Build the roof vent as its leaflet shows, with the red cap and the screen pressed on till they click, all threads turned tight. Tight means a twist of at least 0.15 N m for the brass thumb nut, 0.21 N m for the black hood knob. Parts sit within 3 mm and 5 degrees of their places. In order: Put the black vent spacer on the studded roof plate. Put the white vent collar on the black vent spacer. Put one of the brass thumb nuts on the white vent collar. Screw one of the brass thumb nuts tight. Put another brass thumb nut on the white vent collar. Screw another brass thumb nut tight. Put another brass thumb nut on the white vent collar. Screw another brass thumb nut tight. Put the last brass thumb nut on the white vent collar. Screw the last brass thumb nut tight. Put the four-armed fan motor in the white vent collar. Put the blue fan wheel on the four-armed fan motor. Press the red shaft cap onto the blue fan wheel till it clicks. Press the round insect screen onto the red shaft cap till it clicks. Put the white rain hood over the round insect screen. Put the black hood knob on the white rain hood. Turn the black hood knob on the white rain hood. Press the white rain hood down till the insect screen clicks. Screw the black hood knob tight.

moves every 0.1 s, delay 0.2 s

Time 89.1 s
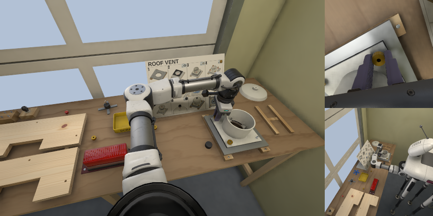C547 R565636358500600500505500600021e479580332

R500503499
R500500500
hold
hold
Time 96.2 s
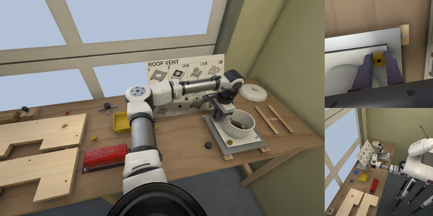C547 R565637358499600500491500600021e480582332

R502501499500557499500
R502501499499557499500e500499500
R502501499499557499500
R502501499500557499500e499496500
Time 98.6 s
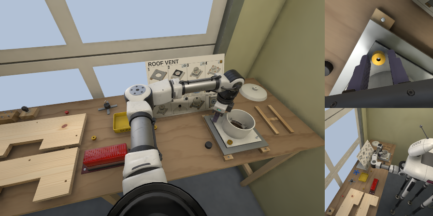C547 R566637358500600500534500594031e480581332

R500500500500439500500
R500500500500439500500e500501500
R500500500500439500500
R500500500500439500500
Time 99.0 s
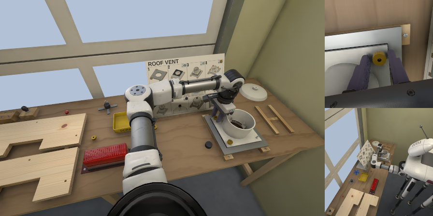C547 R566636358500600500448500586031e480581332

R500500500500440500484e501504500
R500500500500440500500
R500500500500443500500e500500500
R500501500500463500500
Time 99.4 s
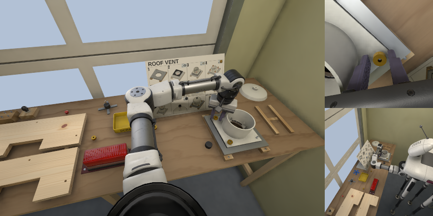C547 R566636358500600500401500514031e480583332

hold
R501500500500498500500
hold
R501500500500500500492
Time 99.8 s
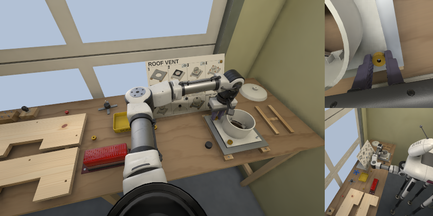C547 R565637358500600500402500482021e480583332

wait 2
R501500500500523500500
R501500500500546500500e500499500
R501500500500556500500
R501500500500556500500e499496500
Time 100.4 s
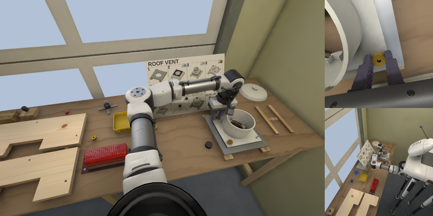C547 R565637358499600500400499503021e480583332

R501500500499556499500
R501500500499557500500e499495500
R502500500500557500500
R502500500500556499500
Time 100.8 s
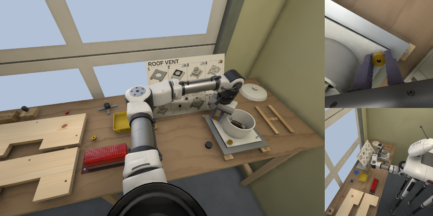C547 R565637358500600500432500574021e480581332

R502500500500556499500e500499500
R502500500500557499500
R502500499500557499500e499496500
R502500499499557499500
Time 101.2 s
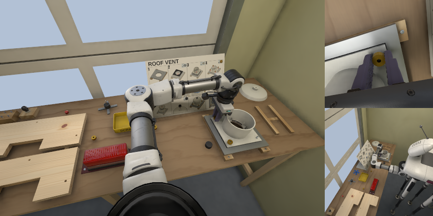C547 R565637358499600500507500600021e480581332

R502501499499557499500e500499500
R502501499499556499500
R501501499499556499500e500499500
R501501499499557499500
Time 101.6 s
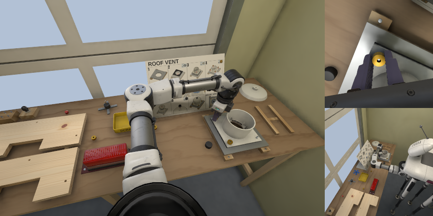C547 R565637359499600500577501564021e480580332

R501501499500557500500e500499500
R501501499500557500500
R501501499499557500500e500498500
R501501499499556500508
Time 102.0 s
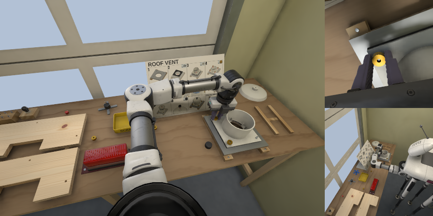C547 R565637359499600500599501488021e480580332

R501501499499556500500e500498500
R501501499500548499510
R501501499500509499500
R500501499499466500500e500501500
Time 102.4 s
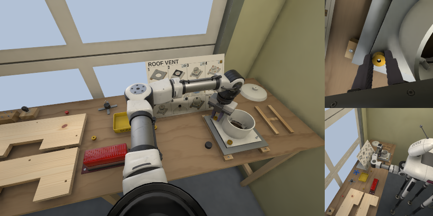C547 R566637359499600500560501420021e480579332

R500500500499443500500
R500499500500439500500e500500500
R500500500500439501500
R499500501500439501500e500500500
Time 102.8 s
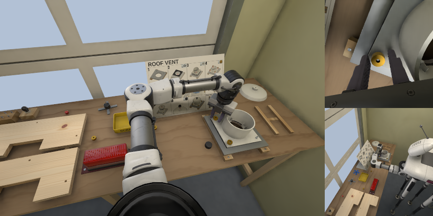C547 R566637358500600499590500456031e480580332

R500500500500439500500
R500499500500439500500e499499500
R500500500500439501500
R500500500500439501500
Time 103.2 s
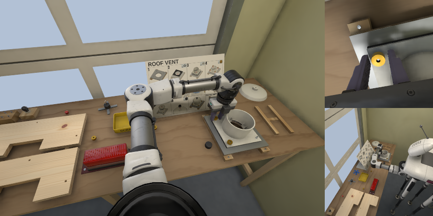C547 R566637358500600499591500542031e480580332

R500500500500439500500e500501500
R500500500500439500500
R500500500500439501500e501502500
R500501500500439501500e501503500
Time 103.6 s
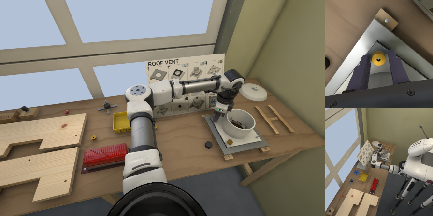C547 R566637358500600500524500597031e480581332

R500500500500440500500
R500500500500440500500e500501500
R500500500500439500500
R500500500500439501500e501502500
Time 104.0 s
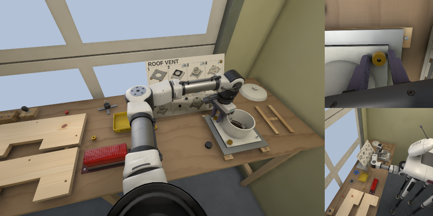C547 R566637358500600499440500580031e480582332

R500500500500439500500
R500500500500439500500e500502500
R500500500500439500500
R500500500500439501500e501502500
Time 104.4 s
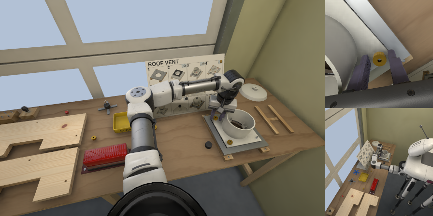C547 R566637358500600500400500504031e480584332

R500500500500439501500
R500500500500439500484e501502500
R500500500500439500500
R500500500500443500500
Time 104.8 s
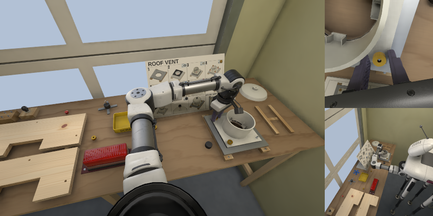C547 R566637358499600500434499425031e480585332

R500500499500464500500e500501500
R500500500
R500500499500498500500
hold
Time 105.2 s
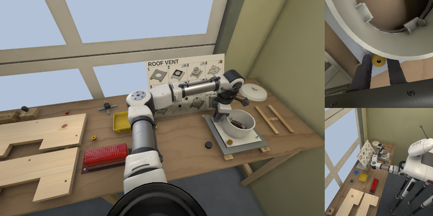C547 R566637358500600500494500400021e480585332

R500500499500500500492
hold
hold
R500500499500525500500
R500500499500550500500
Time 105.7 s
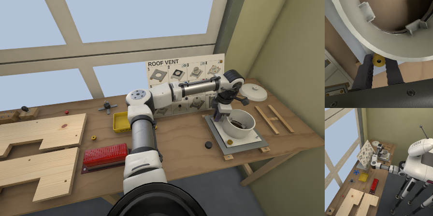C547 R566637358500600500494500400021e480585332

R500500500500561500500e499496500
R500500500500561500500
R500500500500561500500e501493501
R500500500500561500500
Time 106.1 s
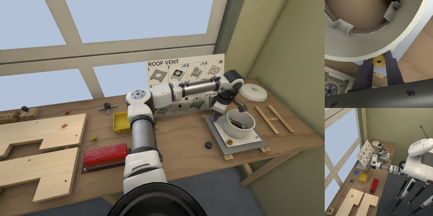C547 R566637358500600500425500434021e480585332

R500500500500561500500e499497500
R501500500500561500500
R501500501500561499500e499496500
R501500501499560499500
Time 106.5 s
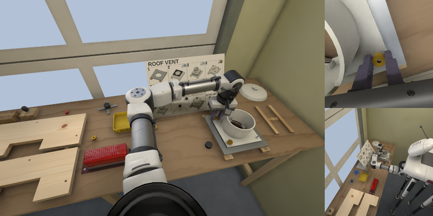C547 R565637358499600500404499528021e480583332

R501500500500560500500e499496500
R502500500500561499500
R502500500500561499500e499497500
R502500500500561499500
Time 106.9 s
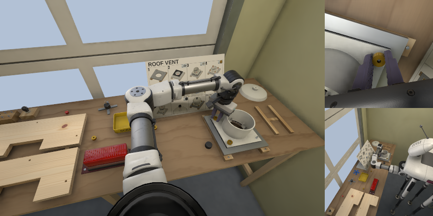C547 R565637358499600500451500587021e480582332

R502500500500561499500e499496500
R502500499500561499500
R502500499499561499500e500499500
R502500499499561499500
